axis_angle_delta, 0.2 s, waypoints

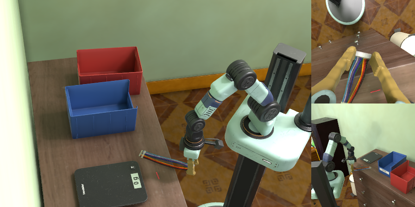R 270 -129 973, -2 9 -100, 97 25 0, 30. Camera 1314 228 2385, -62 -31 -72, -51 85 7

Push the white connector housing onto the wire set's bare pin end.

position: 0.0 0.2 -0.8; rotation: 0.87 -0.48 0.09 0.6; gripper: 2.4
